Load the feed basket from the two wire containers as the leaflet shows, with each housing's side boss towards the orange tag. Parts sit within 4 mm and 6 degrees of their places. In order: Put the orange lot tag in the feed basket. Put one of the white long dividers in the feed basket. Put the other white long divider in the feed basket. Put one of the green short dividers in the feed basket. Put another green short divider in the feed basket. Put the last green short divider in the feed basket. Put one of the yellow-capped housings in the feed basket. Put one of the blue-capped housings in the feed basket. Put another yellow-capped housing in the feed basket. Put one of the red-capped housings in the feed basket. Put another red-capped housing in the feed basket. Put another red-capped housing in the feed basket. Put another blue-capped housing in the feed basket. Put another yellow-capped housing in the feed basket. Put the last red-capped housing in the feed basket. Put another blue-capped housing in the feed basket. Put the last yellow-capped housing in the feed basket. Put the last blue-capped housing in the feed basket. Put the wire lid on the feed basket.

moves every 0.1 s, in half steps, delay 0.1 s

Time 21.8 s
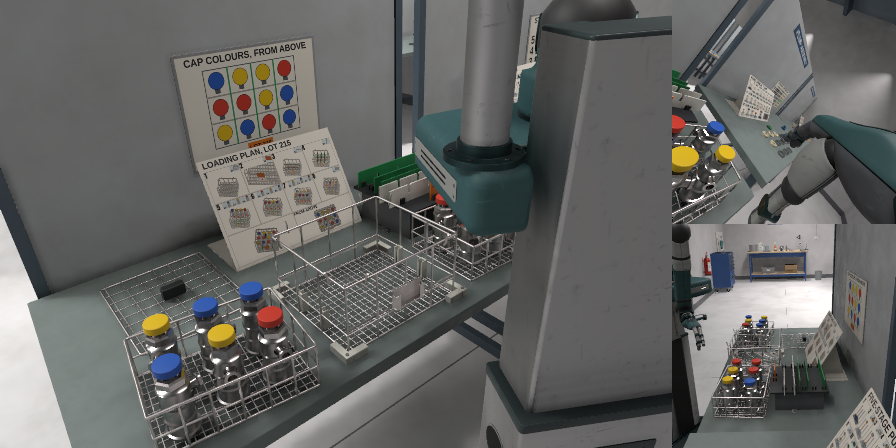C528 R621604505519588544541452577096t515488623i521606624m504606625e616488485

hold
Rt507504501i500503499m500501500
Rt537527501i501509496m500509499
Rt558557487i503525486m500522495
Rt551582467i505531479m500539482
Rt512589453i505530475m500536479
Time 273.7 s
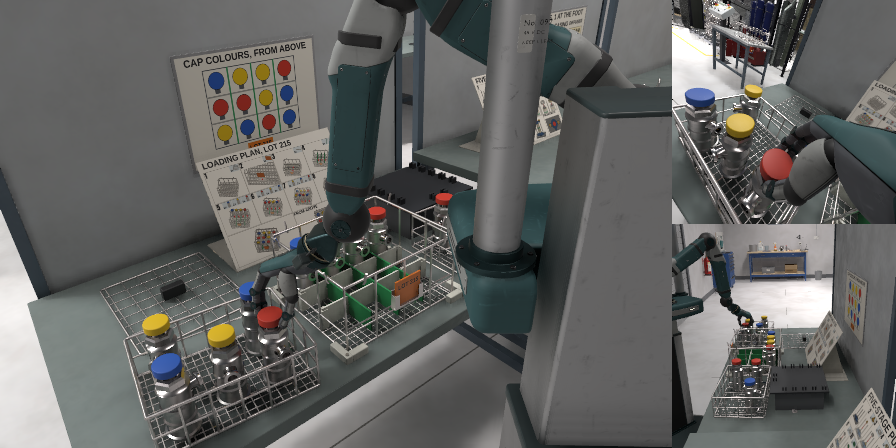C528 R468635425480595476422499562039t516518624i524574625m506572625e524501417

R497498497515476489500
R497498497517474490500
R497498497517474490500
R497498495516474492500
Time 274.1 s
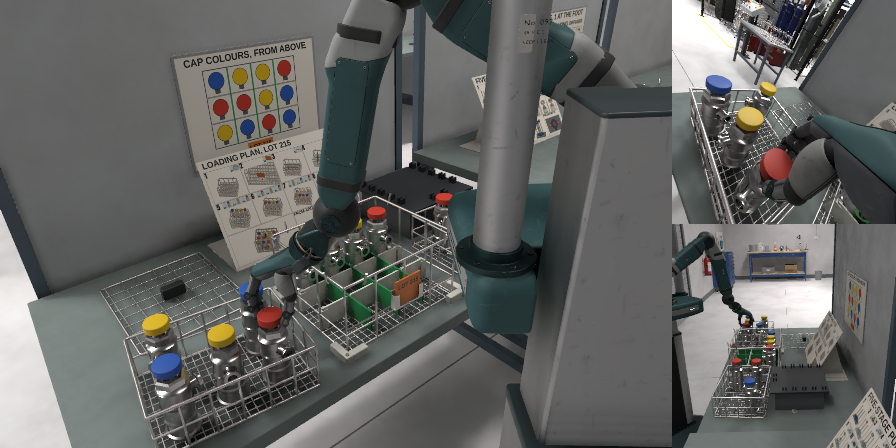C528 R467635425492599485412500547039t516519624i524574625m506571625e525500416

R499498496516474492500
R499500496518474492500
R499500496518474494500
R499500496517474496500
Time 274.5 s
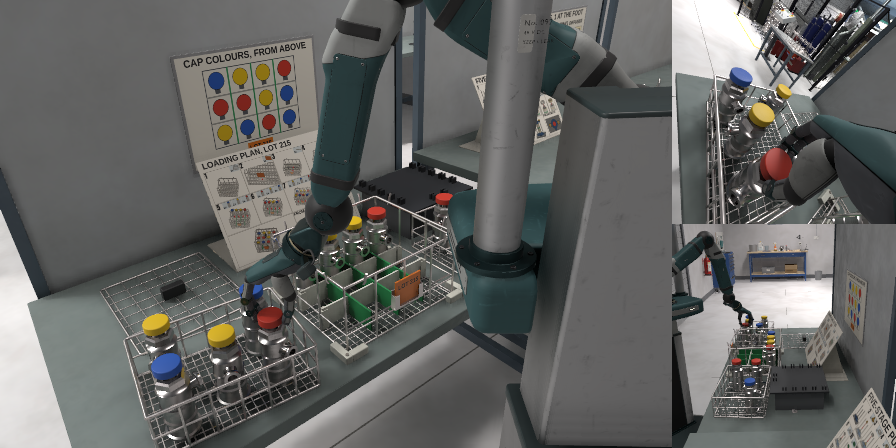C528 R467635425498600496405500530039t516519624i524574625m506571625e525499415

R499500496516476496500
R499500496513480497500
R499500496509486498500t499508499
hold
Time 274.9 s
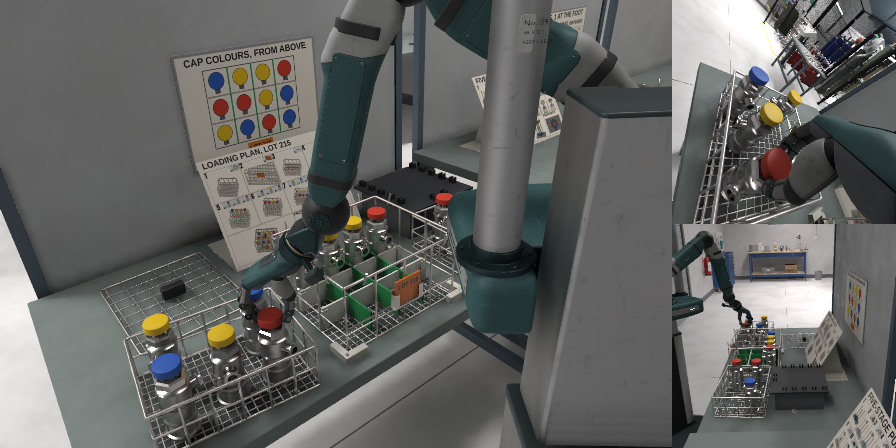C528 R467635424501600507401500514039t516519624i523574625m506571625e525499414

R500500498502498499500
hold
R502500500500500500500
hold
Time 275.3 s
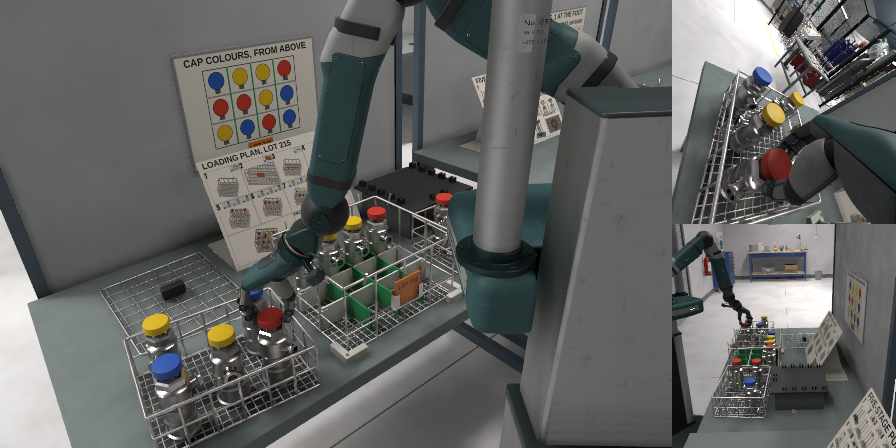C528 R467635424501600508401500512038t516519624i523574625m506571625e525499413

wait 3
Rt499513498i500492499m500495498
Rt500521495i499488498m500491497
Rt501522495
Rt501523495i499487498m500490497
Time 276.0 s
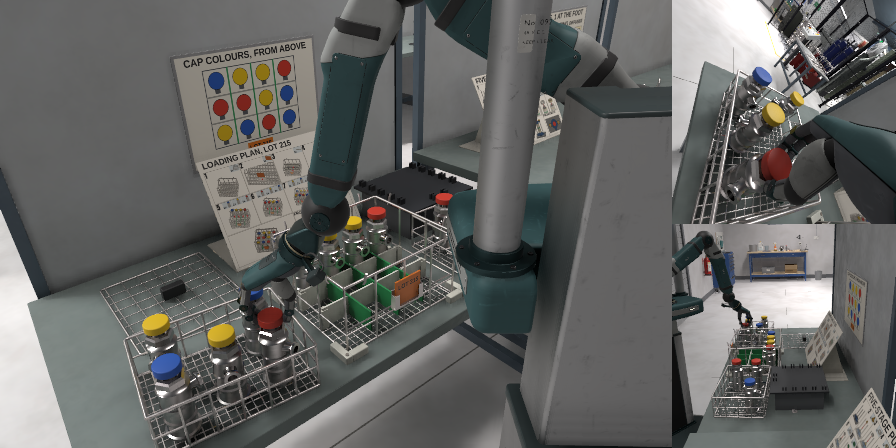C528 R467635424501600508401500513037t515520624i524573625m506571625e525499414

R500496500
R500492500
R500480500i498487497
R500464500
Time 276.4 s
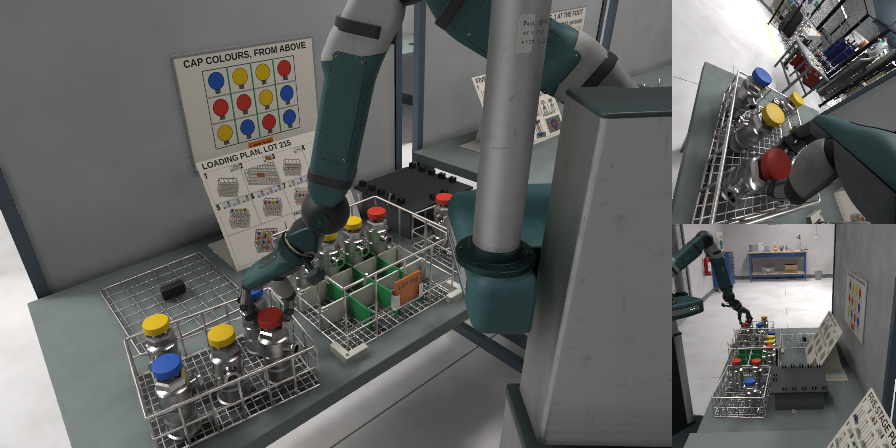C528 R467633424501600508401500513036t514520624i525573626m506570625e526497413

R500444500
R500426500
R500416500
R500410500t503522494m500491497
